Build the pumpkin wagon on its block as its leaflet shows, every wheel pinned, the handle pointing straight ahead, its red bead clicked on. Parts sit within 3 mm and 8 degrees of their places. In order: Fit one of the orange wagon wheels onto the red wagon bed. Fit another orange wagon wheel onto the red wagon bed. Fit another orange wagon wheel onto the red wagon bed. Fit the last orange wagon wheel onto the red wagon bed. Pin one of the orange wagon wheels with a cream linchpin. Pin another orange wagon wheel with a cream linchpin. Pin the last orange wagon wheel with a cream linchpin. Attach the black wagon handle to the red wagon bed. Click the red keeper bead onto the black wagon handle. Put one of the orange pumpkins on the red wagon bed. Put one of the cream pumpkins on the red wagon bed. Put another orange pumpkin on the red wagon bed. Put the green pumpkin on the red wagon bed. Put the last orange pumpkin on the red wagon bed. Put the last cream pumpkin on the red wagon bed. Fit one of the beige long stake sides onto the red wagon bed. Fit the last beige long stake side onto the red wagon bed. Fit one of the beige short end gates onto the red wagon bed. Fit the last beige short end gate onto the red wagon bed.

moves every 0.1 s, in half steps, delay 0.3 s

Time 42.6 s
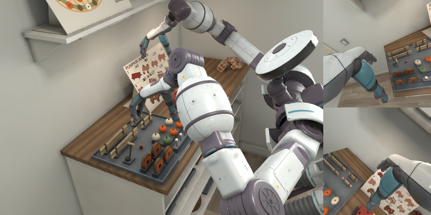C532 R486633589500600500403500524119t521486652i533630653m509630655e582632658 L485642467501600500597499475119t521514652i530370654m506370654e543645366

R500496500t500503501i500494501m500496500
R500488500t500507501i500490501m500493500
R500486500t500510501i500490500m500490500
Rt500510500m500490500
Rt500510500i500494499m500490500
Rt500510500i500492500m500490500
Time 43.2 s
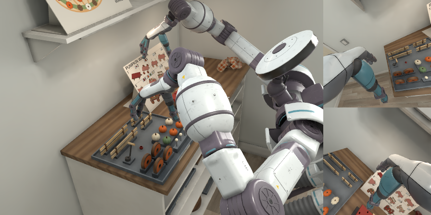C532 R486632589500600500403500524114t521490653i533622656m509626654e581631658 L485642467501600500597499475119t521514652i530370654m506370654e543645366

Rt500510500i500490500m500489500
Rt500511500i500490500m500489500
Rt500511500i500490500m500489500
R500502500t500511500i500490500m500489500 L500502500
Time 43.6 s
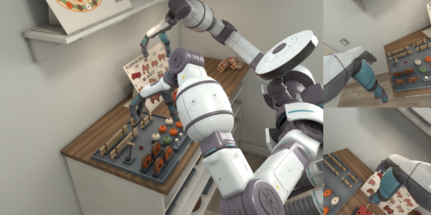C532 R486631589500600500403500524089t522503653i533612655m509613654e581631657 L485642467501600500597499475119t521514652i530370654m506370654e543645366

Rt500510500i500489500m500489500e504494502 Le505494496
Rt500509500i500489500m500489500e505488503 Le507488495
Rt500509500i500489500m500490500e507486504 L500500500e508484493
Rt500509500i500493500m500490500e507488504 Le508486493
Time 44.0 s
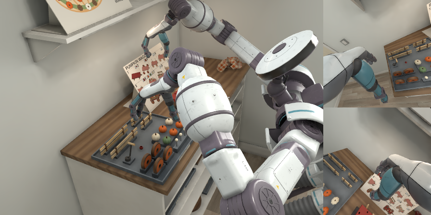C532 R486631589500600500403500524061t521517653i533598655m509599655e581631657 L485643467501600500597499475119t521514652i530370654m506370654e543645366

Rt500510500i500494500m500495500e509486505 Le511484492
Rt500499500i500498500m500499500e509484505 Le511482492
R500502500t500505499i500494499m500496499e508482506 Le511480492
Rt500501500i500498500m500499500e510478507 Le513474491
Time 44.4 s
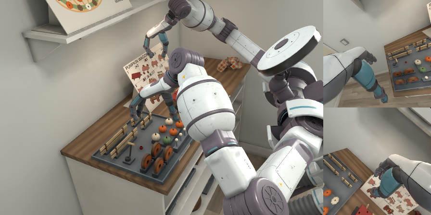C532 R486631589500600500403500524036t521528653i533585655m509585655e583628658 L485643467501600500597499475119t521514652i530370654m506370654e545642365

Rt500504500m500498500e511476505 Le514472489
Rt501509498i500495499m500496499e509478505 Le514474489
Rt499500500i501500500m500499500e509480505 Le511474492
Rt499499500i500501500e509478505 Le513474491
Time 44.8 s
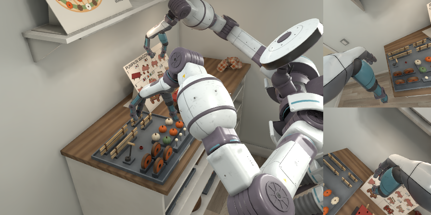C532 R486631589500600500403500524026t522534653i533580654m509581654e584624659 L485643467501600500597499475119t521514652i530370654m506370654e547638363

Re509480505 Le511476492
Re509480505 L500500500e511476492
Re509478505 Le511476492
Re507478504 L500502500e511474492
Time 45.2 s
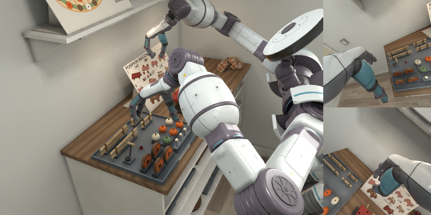C532 R486631589500600500403500524023t521536653i534579655m509579654e586619660 L485643467501600500597499475119t521514652i530370654m506370654e550632361

Re509474505 Le513470493
Re512470504 Le513466491
Re510470503 Le513466493
Re510470503 Le513466493
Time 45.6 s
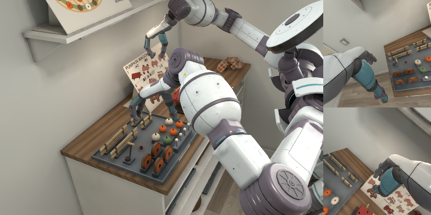C532 R486631589500600500403500524024t521536653i533580655m509580654e588615661 L485643467501600500597499475119t521514652i530370654m506370654e552627360

R500498500e512468504 L500500500e514464494
Re510474503 Le512470495
Re508478502 L500498500e511474497
R500500500e506482501 Le508480497
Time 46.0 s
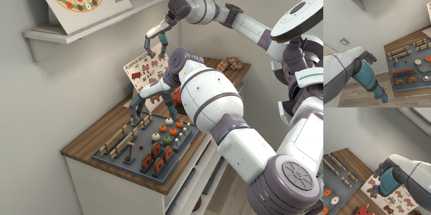C532 R486631589500600500403500524024t521536653i533580655m509580654e590609662 L485643467501600500597499475119t521514652i530370654m506370654e555620358

Re504484500 Le505482498
R500494500 L500496500
Re504488500 L500496500e504488497
hold
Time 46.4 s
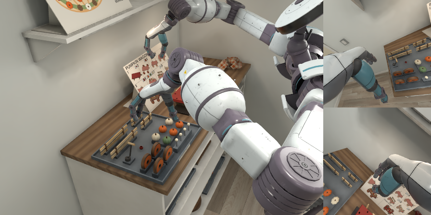C532 R486632589500600500403500524024t521536653i533580655m509580654e592604662 L485643467501600500597499475119t521514652i530370654m506370654e557614357

hold
hold
hold
hold
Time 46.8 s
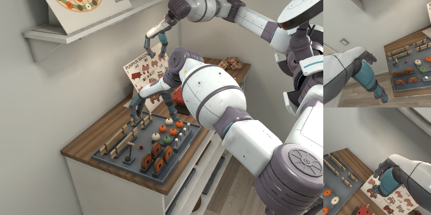C532 R486631589500600500403500524024t521536653i533580655m509580654e593601662 L485642467501600500597499475119t521514652i530370654m506370654e557612357

hold
L504496488
L507496477
L512506459500496500500
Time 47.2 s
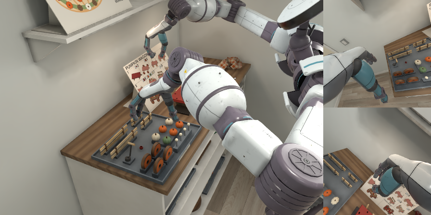C532 R486631589500600500403500524024t521536653i533580655m509580654e593602662 L485643467501600500597499475119t521514652i530370654m506370654e557612357

L516522443500490500500
L519536427500482500500
L521544419500476500500
L520546425500478500500
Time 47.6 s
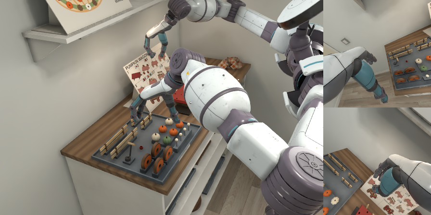C532 R486631589500600500403500524024t521536653i533580655m509580654e593602662 L486643462501600500597499476119t521514652i530370654m506370654e561613354

L518544438500482500500
L512538459
L506528476
L503516490
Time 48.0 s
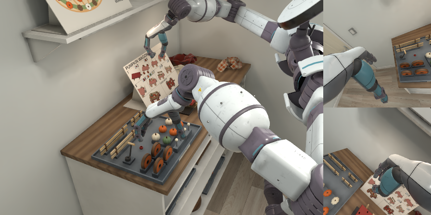C532 R486631589500600500403500524024t521536653i533580655m509580654e593602662 L490651447500600500600500491119t521514652i530370654m506370654e576618347

hold
R500500500
hold
hold
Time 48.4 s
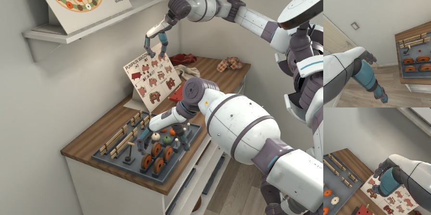C532 R486631589500600500403500524024t521536653i533580655m509580654e593602662 L492657440500600500600500495119t521514652i530370654m506370654e583620344

B498504496
B496510489
B493517481
B491524474
B488529468
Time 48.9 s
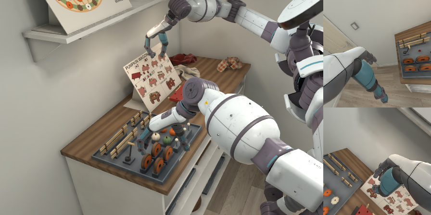C532 R486631590500600500403500525024t521536653i533580655m509580654e593601662 L492657441500600500600500494119t521514652i530370654m506370654e582620343

B487533463
B486535461
B486536460
B486535462
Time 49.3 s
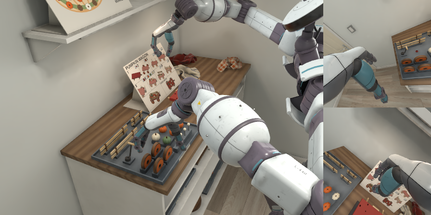C532 R495631591500600500405500532024t521536653i533580655m509580654e606602656 L489657443500600500599500486119t521514652i530370654m506370654e572620339

B488532464
B489528469
B491523474
B493516482
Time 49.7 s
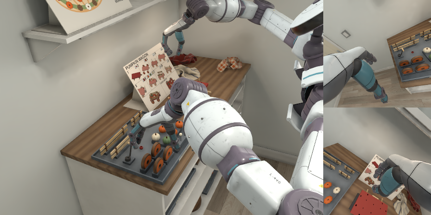C532 R508631592500600500410500543024t521536653i533580655m509580654e625602645 L484657446500600500597500475119t521514652i530370654m506370654e556620334

B496509489
hold
hold
hold
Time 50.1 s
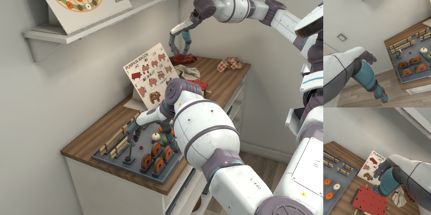C532 R515631592500600500413500549024t521536653i533580655m509580654e638602636 L482658448501600500595500468119t521514652i530370654m506370654e544620331

hold
hold
hold
hold
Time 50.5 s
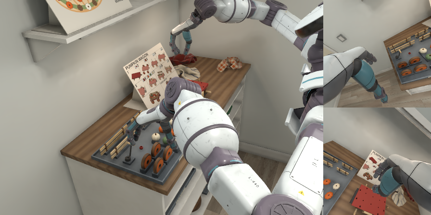C532 R516631594500600500413500549024t521536653i533580655m509580654e639602635 L482657449500600500595500468119t521514652i530370654m506370654e543620331

hold
L499500502
hold
L501500498
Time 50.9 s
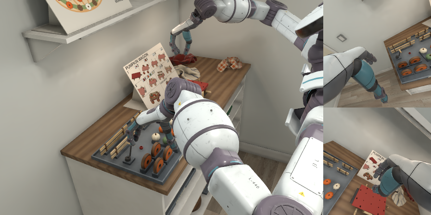C532 R516631593500600500413500549024t521536653i533580655m509580654e639601635 L482657448500600500595500468119t521514652i530370654m506370654e543620331

L506492488
L511486474500498500500
L522484453500492500500
L532490433500484500500
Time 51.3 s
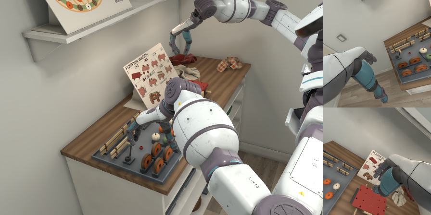C532 R516631593500600500413500549024t521536653i533580655m509580654e639601635 L482657448500600500595500468119t521514652i530370654m506370654e543620331

L538494416500480500500
L541496406500476500500
L543498403500476500500e597522455
L543498403498476499500e600524459
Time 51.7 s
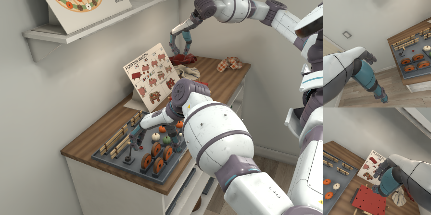C532 R516631593500600500413500549024t521536653i533580655m509580654e639602635 L487655437500600500597500476119t521514652i530370654m506370654e552622325

L542500405499476497500e598524467
L542502405499476497500e603522470
L537504414500478500500e599520477
L534506425498482499500e585516483
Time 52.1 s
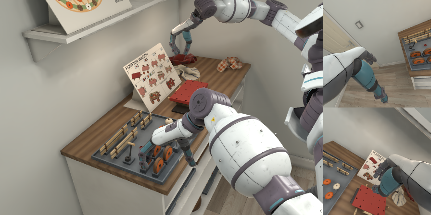C532 R516631593500600500413500549024t521536653i533580655m509580654e639602635 L496654417500600500600500493119t521514652i530370654m506370654e572626316

L526512446498490499500e565516491
L514512464
L505512482
hold
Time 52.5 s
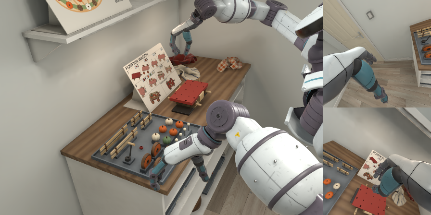C532 R516631593500600500413500549024t521536653i533580655m509580654e639602635 L504655400500600500600500507119t521514652i530370654m506370654e593630310

hold
hold
R495504484
R488510467
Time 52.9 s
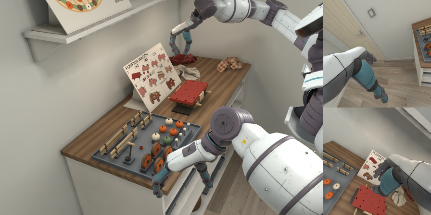C532 R516631593500600500413500549024t521536653i533580655m509580654e639601635 L505657396500600500600500507119t521514652i530370654m506370654e600632309

R478524446
R473536434
R468550421e443508484
R467556416e435504478
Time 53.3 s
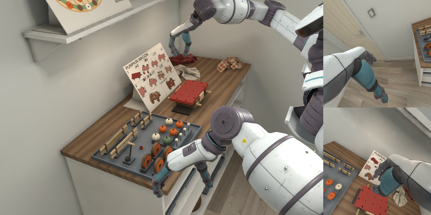C532 R514632589500600500413500549024t521536653i533580655m509580654e636601634 L505656397500600500600500508119t521514652i530370654m506370654e600632309

R468558414e431512476
R468556414e430514473
R468560414500498500500e430518471
R468560414e426516464
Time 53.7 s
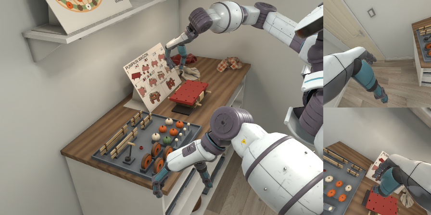C532 R508643572500600500413500549024t521536653i533580655m509580654e624603631 L505657396500600500600500508119t521514652i530370654m506370654e600632309

R468558414
R468558414
R468560414e428526456
R467560416e430524453
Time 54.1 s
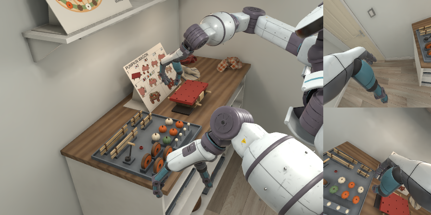C532 R501655554500600500413500549024t521536653i533580655m509580654e609606624 L505657397500600500600500508119t521514652i530370654m506370654e600632309

R467560416e430526448
R468560414e432530448
R468560414499498502500e436530445
R469560415
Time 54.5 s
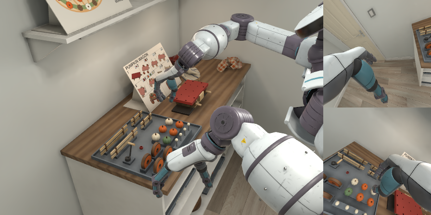C532 R494667537501600500413500549024t521536653i533580655m509580654e593611615 L505656396500600500600500508119t521514652i530370654m506370654e600632309

R469560417
R470562417e442536434
R473558426e450530439
R475550438e461528449
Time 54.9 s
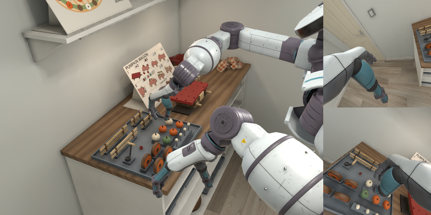C532 R488680519500600500412500548024t521536653i533580655m509580654e579617603 L505657396500600500600500508119t521514652i530370654m506370654e600632309

R484540456
R491532473
R495516488
hold
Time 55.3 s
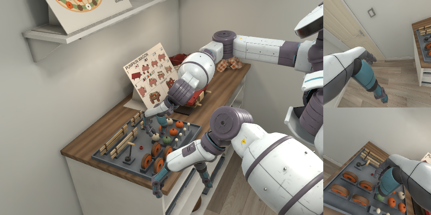C532 R482692504501600500412500548024t521536653i533580655m509580654e568624590 L505657396500600500600500508119t521514652i530370654m506370654e600632309

hold
hold
R498516504
R495534506i500498500m500499500
R495542506502500501500t500504500i500495500m500495500e499518497
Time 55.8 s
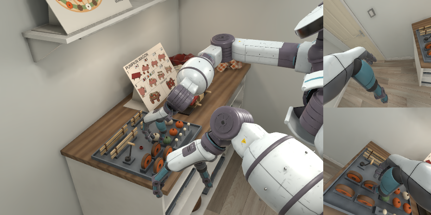C532 R481695502500600500412500548024t521536653i533580655m509580654e566627587 L505657397500600500600500508119t521514652i530370654m506370654e600632309

R496534503i500495500e499512497
R500522500i500495500m500495500
Rt500503501i500495500m500495500
Ri500495500m500495500
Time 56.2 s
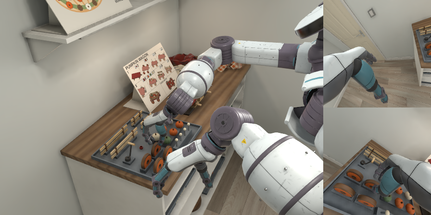C532 R480700502500600500412500548021t521536653i533578655m509578654e566630587 L505657396500600500600500508119t521514652i530370654m506370654e600632309

Rt500504500i500494500m500495500
Rt501505498i500498499m500499499
Rt501512496i499496498m500496498
Rt502519494i498493497m500493496
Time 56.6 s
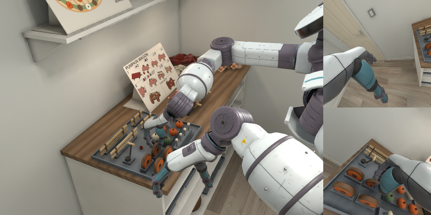C532 R480703502499600501412499548012t521540654i534572655m509572655e566631586 L505657396500600500600500508119t521514652i530370654m506370654e600632309

Rt502519494i498491497m499492496
R500496500i498490497m499491496
R500480500
R502460501
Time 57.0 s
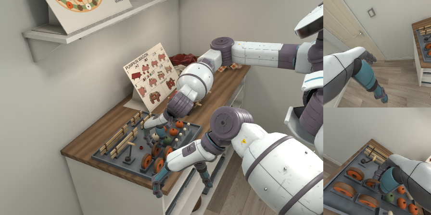C532 R480703503499600501412499548009t521542653i534571655m509571654e566632586 L505657396500600500600500508119t521514652i530370654m506370654e600632309

R502440501e503464508
R505430507e505456512
R516428522e518456527
R531436541e532464543
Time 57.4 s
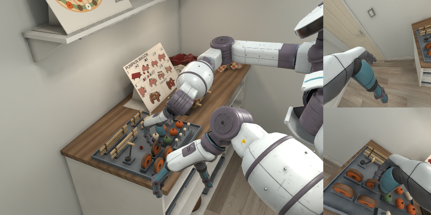C532 R480699503499600501412499548009t521542653i533571655m509571654e566630587 L505657396500600500600500508119t521514652i530370654m506370654e600632309

R546450564e549472563
R557462581e563478575
R565476589e574484580
R568484591e581488579
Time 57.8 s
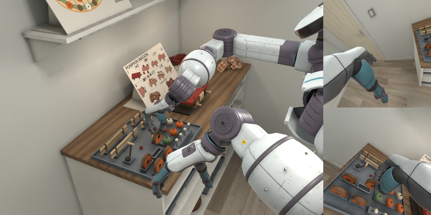C532 R483685507499600501412499548009t521542653i533571655m509571654e570621592 L505657396500600500600500508119t521514652i530370654m506370654e600632309

R568494591e586494578
R567498593e591496573
R567500593e595498569 L500500500
R567504593e600502564
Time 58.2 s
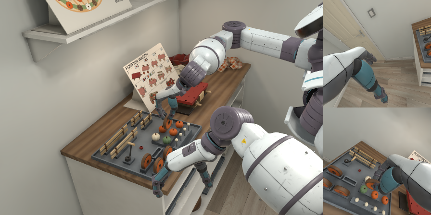C532 R496679524499600500412499548009t521542653i533571655m509571654e585618608 L505657397500600500600500507119t521514652i530370654m506370654e600632309

R567504593e606504561
R568506591e610504556
R568508591e615504552
R568510591e617506544
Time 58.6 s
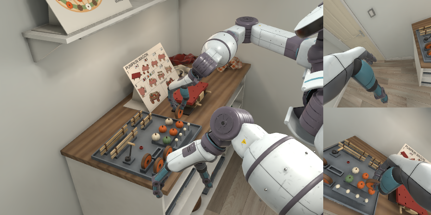C532 R510679544499600501412499548009t521542653i533571655m509571654e605617623 L505657396500600500600500507119t521514652i530370654m506370654e600632309

R567510593e619506536
R567510593e625506532
R568514591e625510523
R568514591501500498500e624510516
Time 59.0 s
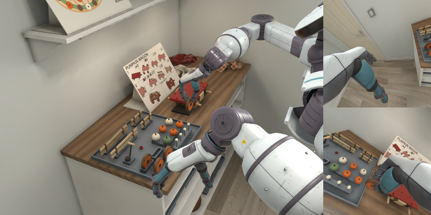C532 R525681563499600500412499548009t521542653i533571655m509571654e629619634 L505657396500600500600500507119t521514652i530370654m506370654e600632309

R568514591e625506510
R570522592e623508505
R566514590
R566516590
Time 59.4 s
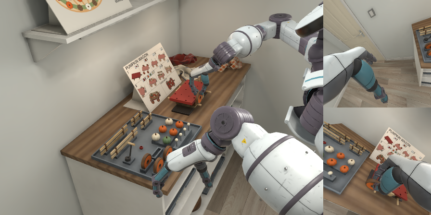C532 R539682582499600501412499548009t521542653i533571655m509571654e655620639 L505656396500600500600500508119t521514652i530370654m506370654e600631309

R566518590
R567522588
R558524579e591504479
R550526566e568496481
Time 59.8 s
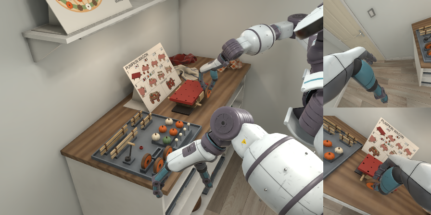C532 R553686601500600500412499548009t521542653i533571655m509571654e681623639 L505657396500600500600500507119t521514652i530370654m506370654e600633310

R529532544e538498488
R511540526e512510495
R498542513e497510501
R495538506
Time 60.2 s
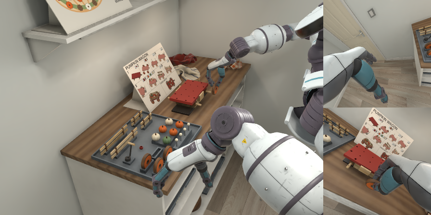C532 R565691617499600500412499548009t521542653i533571655m509571654e700623635 L505656397500600500600500508119t521514652i530370654m506370654e600632309

R495522502
hold
R500498500
hold
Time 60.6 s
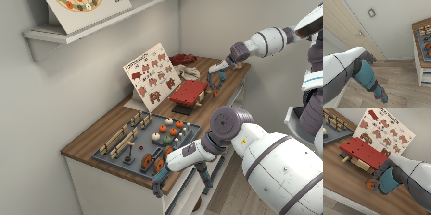C532 R566700621500600500412500548009t521542653i533571655m509571654e701625635 L505657396500600500600500508119t521514652i530370654m506370654e600632309

R497500501
R485500503
R474500507
R474500507502498501500
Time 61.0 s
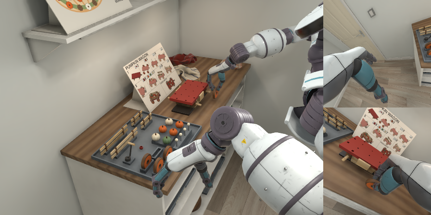C532 R566701621500600500412499548009t521542653i533571655m509571654e701625635 L505657396500600500600500508119t521514652i530370654m506370654e600632309

R483500507
R488498505503500504500
R490498506503500508500
R493500505507500513500
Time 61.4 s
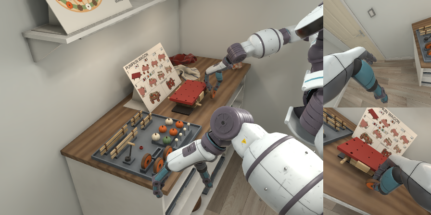C532 R562701622499600501412499547009t521542653i533571655m509571654e697626636 L505657396500600500600500508119t521514652i530370654m506370654e600632309

R493500505508500515500
hold
R499500502503500504500
R500500500
